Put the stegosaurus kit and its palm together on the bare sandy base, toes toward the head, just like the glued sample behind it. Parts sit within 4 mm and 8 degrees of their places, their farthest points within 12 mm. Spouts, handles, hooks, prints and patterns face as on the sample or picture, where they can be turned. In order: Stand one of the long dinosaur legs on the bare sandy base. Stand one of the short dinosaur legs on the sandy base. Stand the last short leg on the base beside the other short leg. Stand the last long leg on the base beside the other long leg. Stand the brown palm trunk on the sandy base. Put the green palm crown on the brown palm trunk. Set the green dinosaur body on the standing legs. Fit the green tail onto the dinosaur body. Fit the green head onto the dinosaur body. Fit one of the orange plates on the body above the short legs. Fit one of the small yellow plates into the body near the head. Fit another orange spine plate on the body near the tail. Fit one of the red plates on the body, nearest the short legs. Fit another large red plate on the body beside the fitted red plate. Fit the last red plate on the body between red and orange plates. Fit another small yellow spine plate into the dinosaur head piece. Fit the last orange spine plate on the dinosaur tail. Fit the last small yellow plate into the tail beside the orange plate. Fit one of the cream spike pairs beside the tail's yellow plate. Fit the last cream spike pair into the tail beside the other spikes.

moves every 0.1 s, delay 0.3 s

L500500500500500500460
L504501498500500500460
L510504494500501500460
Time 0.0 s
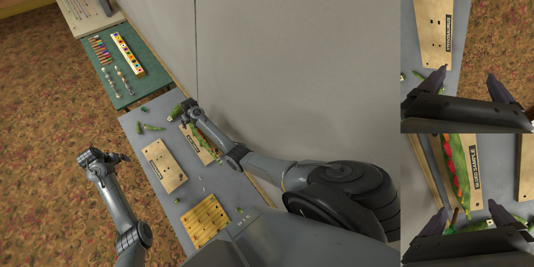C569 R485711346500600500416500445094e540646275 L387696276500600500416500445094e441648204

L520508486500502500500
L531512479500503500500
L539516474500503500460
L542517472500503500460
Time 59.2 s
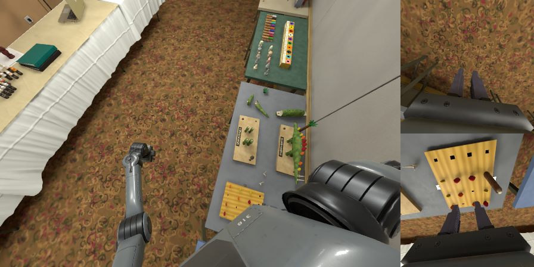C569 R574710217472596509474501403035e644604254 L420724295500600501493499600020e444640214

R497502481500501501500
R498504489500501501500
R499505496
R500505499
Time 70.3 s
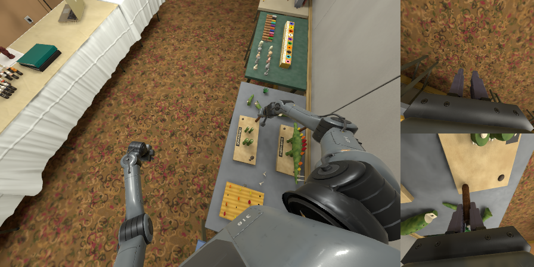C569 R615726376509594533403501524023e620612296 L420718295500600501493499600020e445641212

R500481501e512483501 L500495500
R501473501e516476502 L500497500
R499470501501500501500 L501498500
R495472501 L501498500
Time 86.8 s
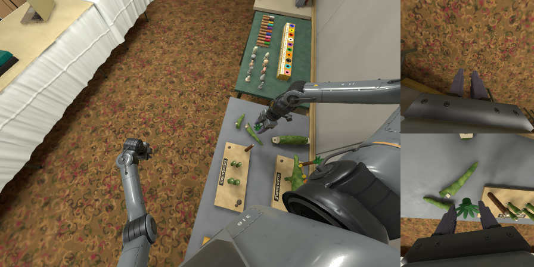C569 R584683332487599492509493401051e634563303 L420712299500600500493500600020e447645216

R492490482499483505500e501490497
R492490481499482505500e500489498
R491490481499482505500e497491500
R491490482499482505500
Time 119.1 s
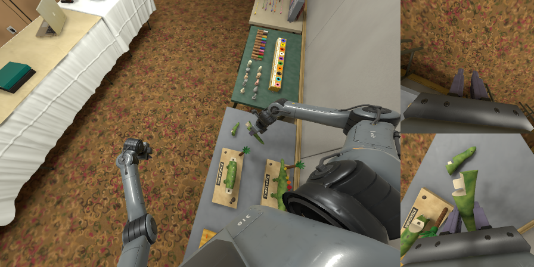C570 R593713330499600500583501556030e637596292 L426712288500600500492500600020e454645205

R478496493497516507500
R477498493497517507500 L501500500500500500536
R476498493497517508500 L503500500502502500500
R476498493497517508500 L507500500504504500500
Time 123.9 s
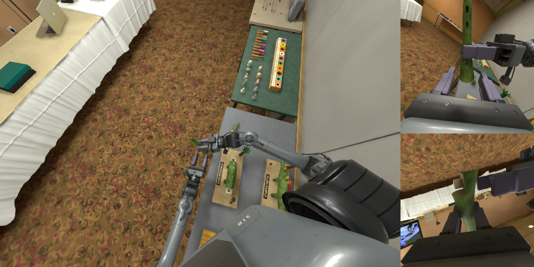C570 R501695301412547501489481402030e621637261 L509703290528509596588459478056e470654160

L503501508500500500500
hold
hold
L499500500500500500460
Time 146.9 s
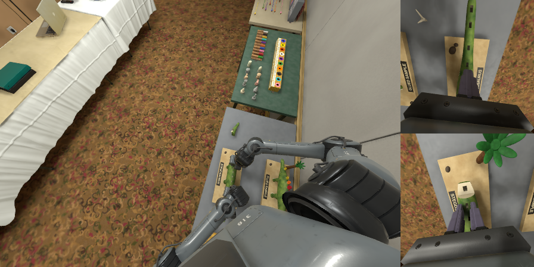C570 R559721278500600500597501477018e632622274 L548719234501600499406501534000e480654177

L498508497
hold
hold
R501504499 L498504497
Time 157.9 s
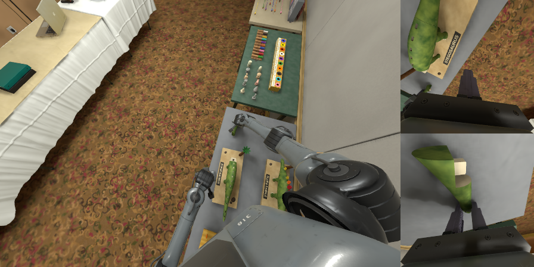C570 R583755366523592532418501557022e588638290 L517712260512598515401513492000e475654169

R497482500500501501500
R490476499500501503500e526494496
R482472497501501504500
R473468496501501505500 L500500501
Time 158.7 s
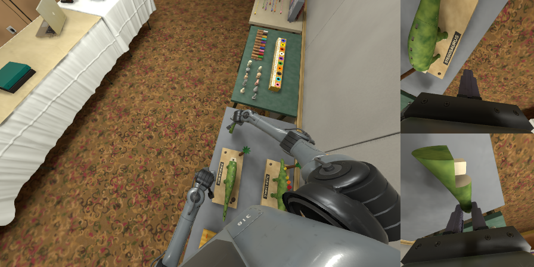C570 R573738364517593533419494559022e604635286 L517712260512598515401513492000e475654169

R458463495502502508500e497504496
R459462495501502509500e492507494 L500500500
R459463494501502509500
R460463495501502508500
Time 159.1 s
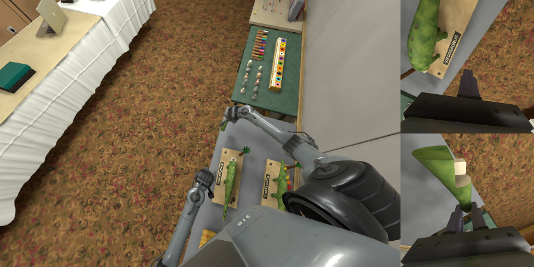C570 R555721361507593535423482561022e607636282 L517712260512598515401513492000e475654169

R460462495501502508500
R460461495501502508500
R459462495501502508500e468511497
R459462496501502508500e463510498
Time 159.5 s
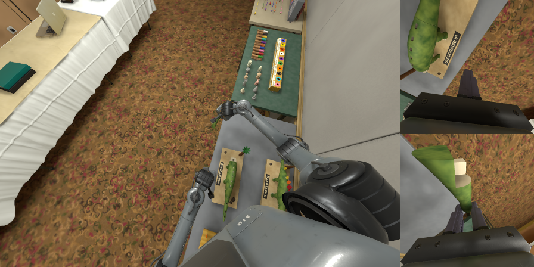C570 R537704358495593537428471563022e602640279 L517712260512598515401513492000e475654169

R460461496501502508500
R460462495500502508500e447511488
R462465495500502508500e446508486
R467470496500502507500e455504487
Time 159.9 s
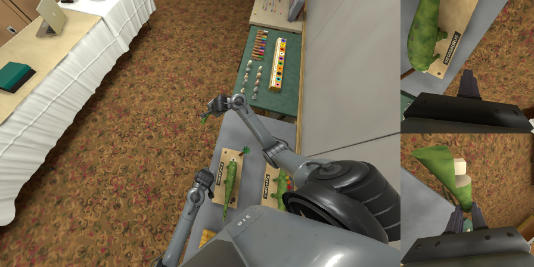C570 R519687356485591539434462564022e588645277 L517712260512598515401513492000e475654169

R475475497501501505500e467501490
R483483498501501503500
R491490499500501502500
R496496499
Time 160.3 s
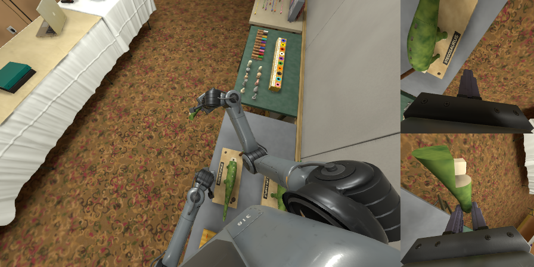C570 R504672354476589539440454566022e566649271 L517712260512598515401513492000e475654169

hold
R500500500
hold
hold
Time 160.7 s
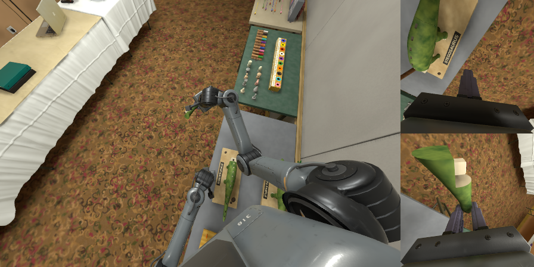C570 R500668353474588540442453567022e559648270 L517712260512598515401513492000e475654169

B500501497
B500503491
B500505484
B501506477
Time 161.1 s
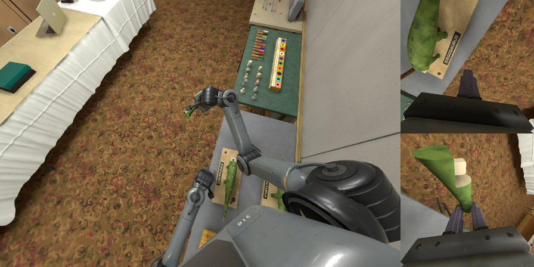C570 R500668353474588540442453567022e559648270 L517712260512598515401513492000e475654169

B501508471
B501510465
B501511460
B502512454
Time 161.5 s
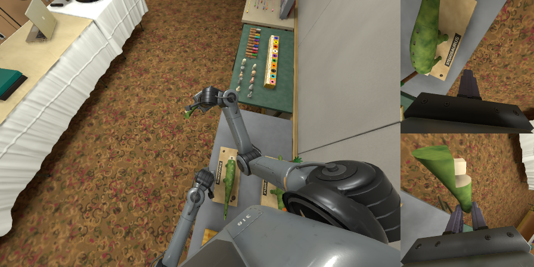C570 R502668353474588540443453567022e559648270 L517712260512598515401513493000e475654169

B502514449
B502516443
B502517439
B503518435
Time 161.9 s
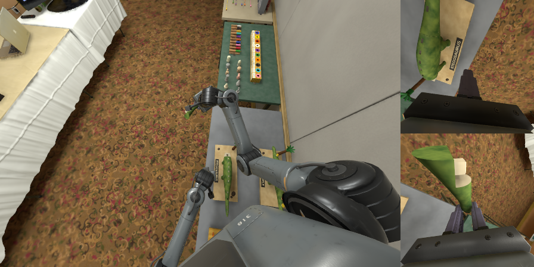C570 R503668353475588540443453568022e559648270 L518712260512598515401513494000e475654169

B503519431
B503520427
B503520424
B504521422
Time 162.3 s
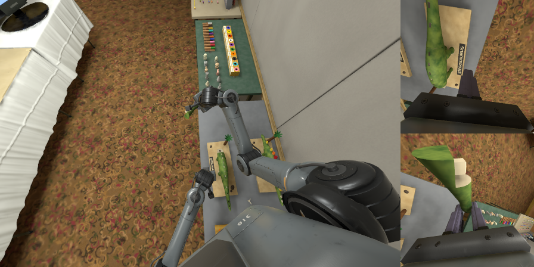C569 R495664359475588541445453569022e550644275 L508707266512598515401513496000e464650175

B504522420
B504522419
B503522418
B503523417
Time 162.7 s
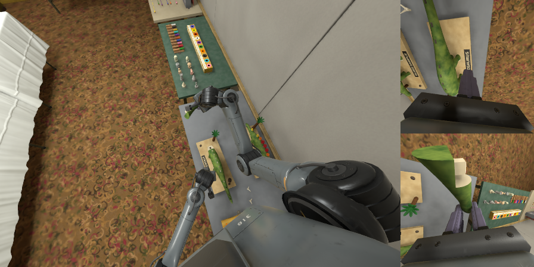C568 R503664357476588541445453569022e557644273 L515707264512598515401513496000e471650173

B504523417
B504522418
B504522419
B503522421
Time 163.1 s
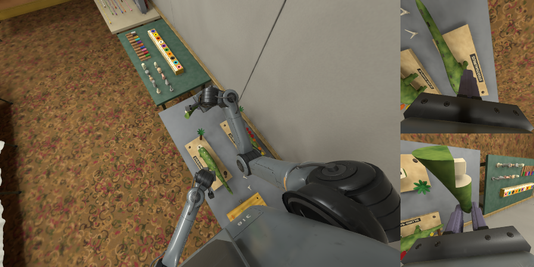C569 R502666354476588541446453570022e553646269 L512710261513598515401513498000e466652171

B503521422
B503520425
B503520428
B503519432
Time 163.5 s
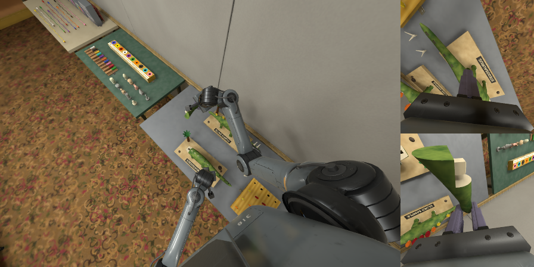C569 R500664355476588541446453569022e553644271 L511707262512598515401513497000e466650172

B503518436
B503516440
B502515445
B502514450
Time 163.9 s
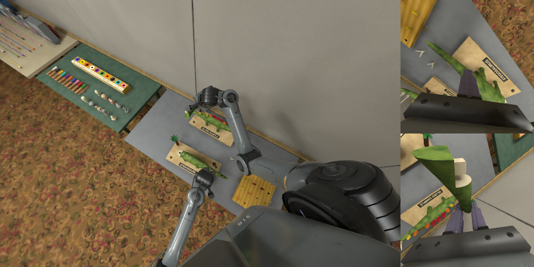C569 R497666357475588541445453569022e551646272 L509709264512598515401513496000e465652173

B501512455
B501510461
B501509467
B501508473
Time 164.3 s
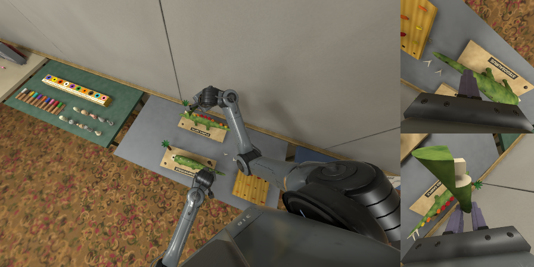C569 R495666353475588540445453569022e549646268 L508709259512598515401513496000e463652169

B501506479
B501504486
B500502493
hold
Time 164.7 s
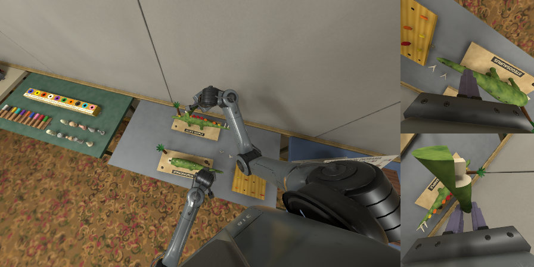C569 R493666353475588540444453568022e549646268 L507709260512598515401513495000e463652169

hold
hold
hold
hold
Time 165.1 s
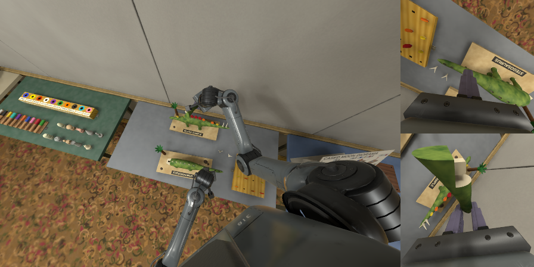C569 R493666353475588540443453568022e549646268 L507709260512598515401513494000e463652169

L497498503502499499540
L492495508505498498540
L485492514510496497540
L480489519514494495540
L476486522516493494540
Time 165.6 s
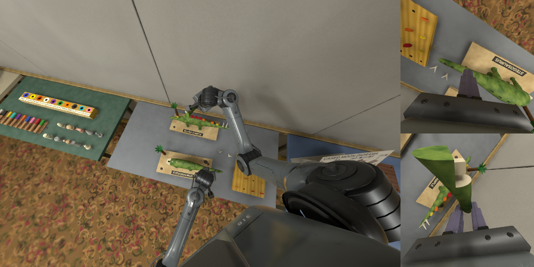C569 R493666353475588540443453568022e549646268 L507709260513598516401514493000e463652169

L476486523516493494540
R498502497499502501500 L475485524517493494530
R496505494498505501500 L475485523517493493500
R492509487497509503500 L475484523517494492500
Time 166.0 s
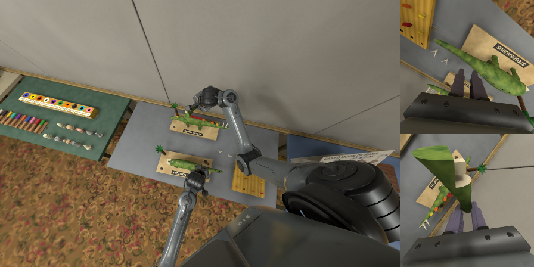C569 R493666353475588540443453568022e549646268 L499704268517592536403522489025e460651163

R490512483495513504500 L476484523516495492500
R488515481494515505500 L476484522516495492500
R486515480494515505500e513505490 L474484523516494491500
R487515479494516505500e513505489 L475484523516494491500
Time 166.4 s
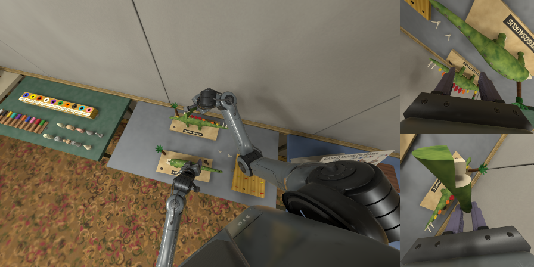C569 R491668350476589540450454573022e552647267 L488697279522578559408536487055e461651157

R487516478495516505500e513504492 L475483522517495491500
R487516479495516504500e512503494 L475483521517496491500
R487515479494516504500 L475482521516497491500
R487515478494516505500 L475482521516497490500
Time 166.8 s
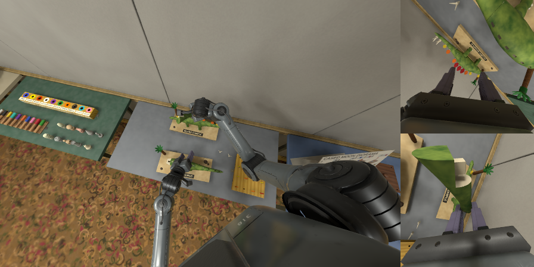C569 R485675341478591537473458587022e556648263 L477690289525558578415551490055e460651157

R487515480495516505500 L475483522516497490500
R488515481496515504500 L477484519515498490500
R489512483496513503500 L478485517513498491500
R491509487496511502500 L482488514511498493500
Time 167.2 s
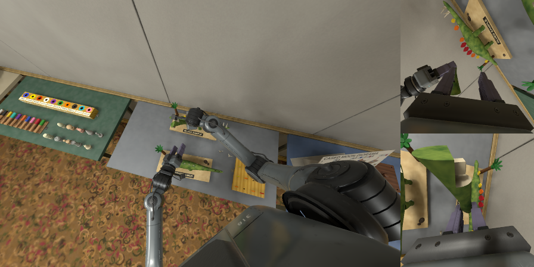C569 R479682331481592534498465594022e560649261 L466682298527533591423564500055e457651161

R493507490497508502500e497500497 L487491511509499495500
R496505493499505502500e498500496 L491494507505499497500
R498504495500503501500 L495496504503499498500
R499502498500502500500 L498499501
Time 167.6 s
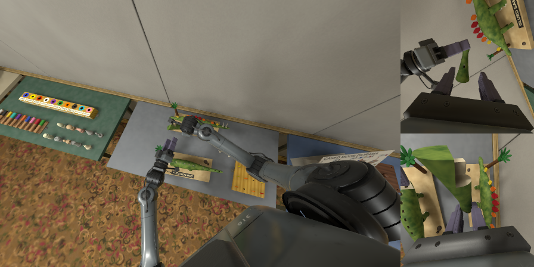C569 R474687324484593532519471594022e560649261 L456676306527510596433573511055e454651168

hold
hold
hold
hold
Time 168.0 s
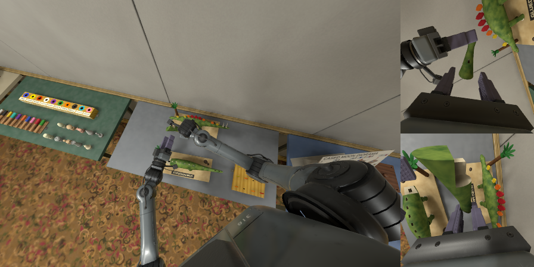C569 R473689322484594531524473593022e560649261 L454674308526504596435575515055e453651170

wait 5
L500500503
L501500507
R500499501 L503500512
L504501516
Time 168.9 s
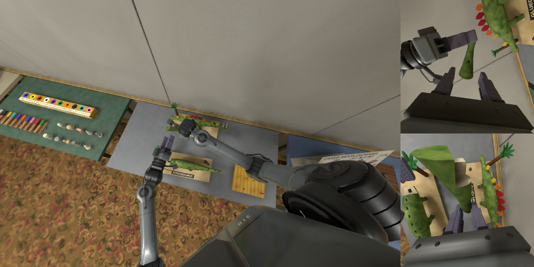C569 R473689322484594531525473593022e560649261 L454674308526504596435575515055e453651170

L505501519
L505501520
L504501517
L503500513
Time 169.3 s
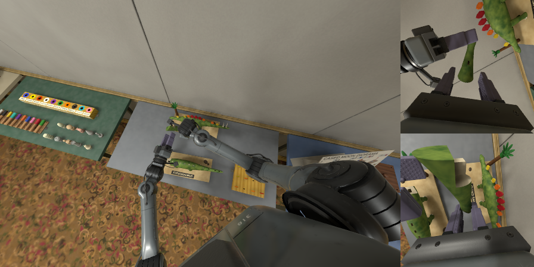C569 R473689322484594531525473593022e560649261 L455674313526504596435575515055e453651175

L502501508
L501501505
hold
hold
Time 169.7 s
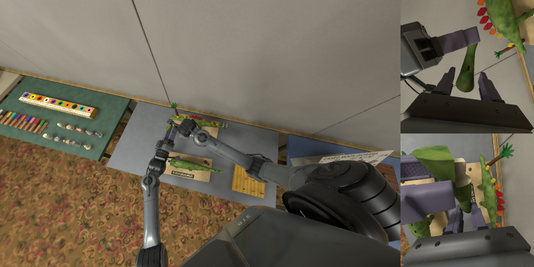C569 R473689322484594531525473593022e560649261 L457675320526503596435575515055e453651182

L500500500500500499460
L500500500500500499460
L500500500500500500460
hold
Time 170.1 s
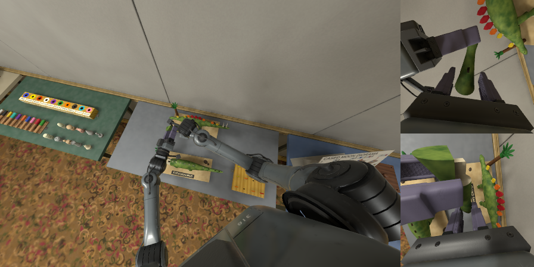C569 R473689322484594531525473593022e560649261 L457675322526504596435575515055e453651183

L500500500500500500460
L500500500500500500490
L500500500500500500490
L500500500500500500490
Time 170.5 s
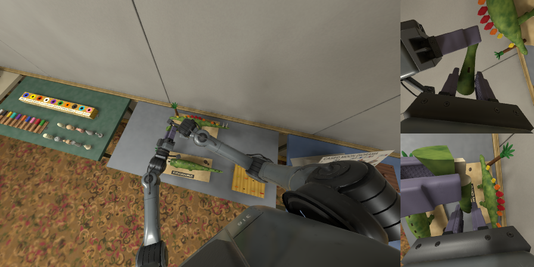C569 R473689322484594531525473593022e560649260 L457675322526503596436575515038e454651183

hold
hold
hold
hold
hold
R500500500500500500516
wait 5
R500498499
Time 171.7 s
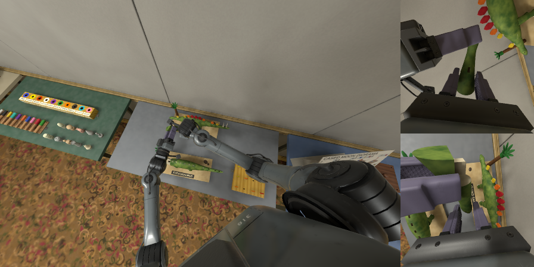C569 R473689322484594531524473593037e560649261 L457675322526503596436575515037e454651183

R501494498
R503488496
R505481494
R511477497500500500480
R519478504
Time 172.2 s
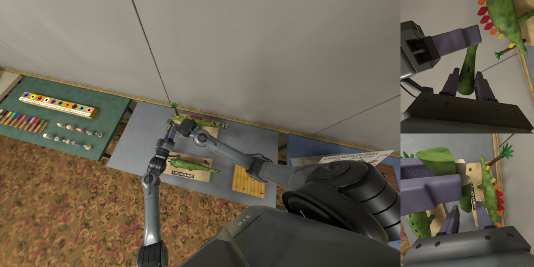C569 R473688321484594531525473593038e560649261 L457675322526503596436575515037e454651183

R529483512e510502492 L500499500
R538487519e510503487 L500496500
R540491520e508504484 L500493500
R537495515499500500500e504503482 L500489500500500501500
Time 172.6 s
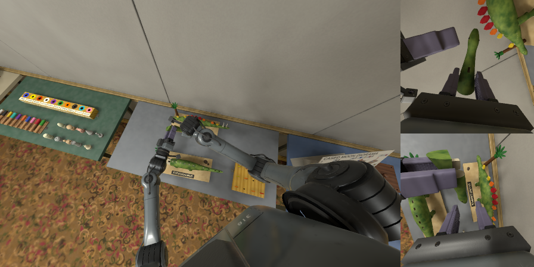C569 R478679321484594532525473593038e563649260 L457675322526503596436575515037e454651183

R528500506498500501500 L500488499499500503500
R518507494498500501500 L499490498499501505500
R508516481497499501500 L499495496498502508500
R498522470496499501500 L498499494496503511500
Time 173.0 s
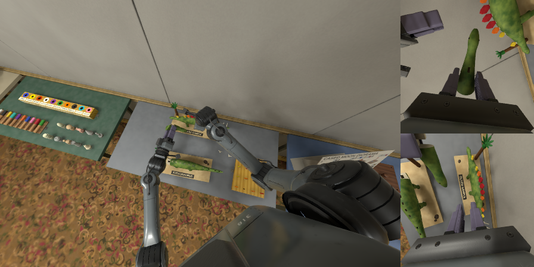C569 R495674328484594530524474593018e566651252 L457672322526504596435575515037e454651183

R492526462495499502500 L497504493495504514500
R489529459495498502500 L497507493495505516500
R488530457495498503500 L497508492494505517500
R488529457495499503500 L497508492494505518500
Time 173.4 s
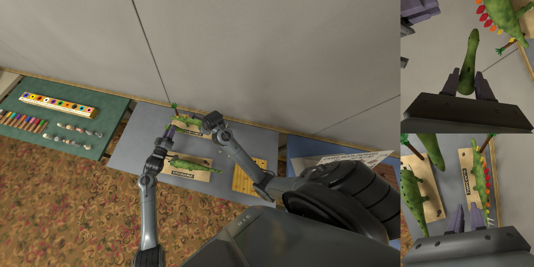C569 R499680321481595526524479595018e567652242 L456669320528511595427567514037e451651180

R488529456495499503500 L497508492494505518500
R488529458495498502500 L496509492494505518500
R488528458495498502500 L496508491495505518500
R488527460495499503500e499495476 L496508491495505517500
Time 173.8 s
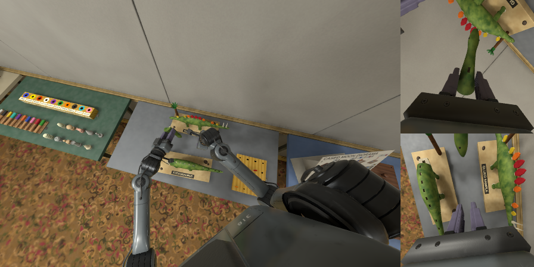C569 R494693302477596518522488597018e570651229 L455673317530526592413547515037e443650178

R491525465495499502500e498495479 L496508492494504517500
R493521473496499502500 L495508492494505517500
R494516482 L496508492494507516500
R497512488499500501500 L496508491494509515500
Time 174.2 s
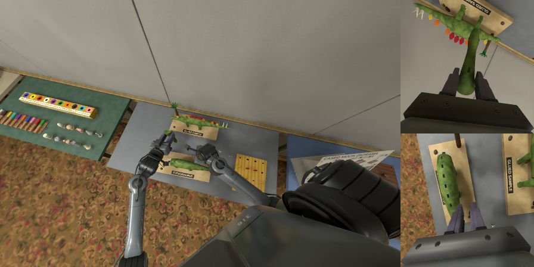C569 R488706284473596510521496598018e570649218 L453677313528542587405523519037e437648177

R499508495 L497508491493511514500
R499506498 L497508491493512514500
R499504500 L496508491493512514500
R500503500 L497508491493511513500
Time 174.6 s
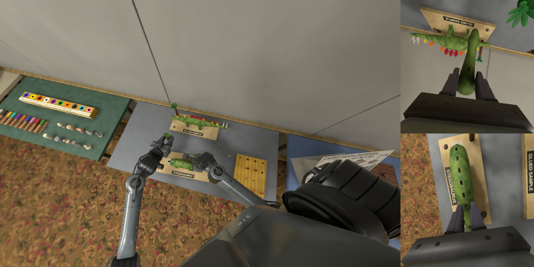C569 R486714275471595506520500598018e569647212 L451680309524556580404501528037e431646177

L497508491493511513500
L496507491493512513500
L495507491493512513500
L496508490493512514500
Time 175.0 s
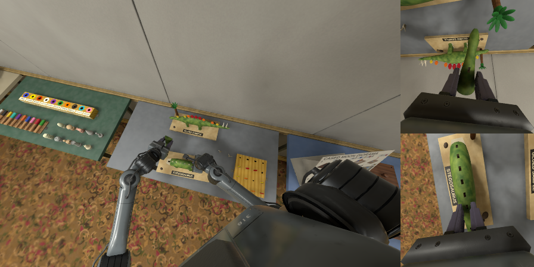C569 R486716274471595506520500598018e568647212 L450684305524569569412485545037e423643181

R501500500 L496508490493512514500
L495507491493512513500
L495507491493512512500
L497507490492513510500
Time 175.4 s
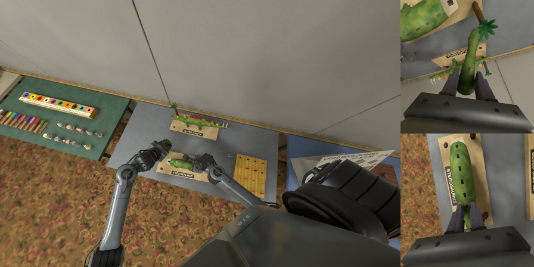C569 R486716274471595506520500598018e568647212 L448687301520580557427473563037e418639186

L497507490491515508500
L496506491491516507500
L497506490491516507500
L497507489491516506500
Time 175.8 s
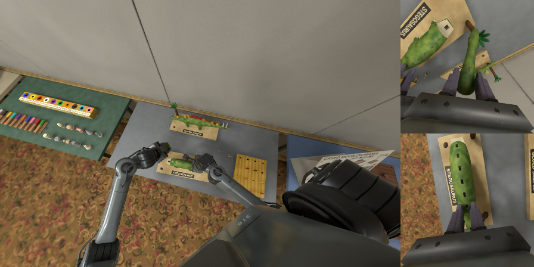C569 R486716274471595506520500598018e568647212 L446691296514588545446469578037e415636192

L496507490491515506500
L496506491491515507500e494485521
L496506490492516507500e489479523
L495506490491516506500e489476523
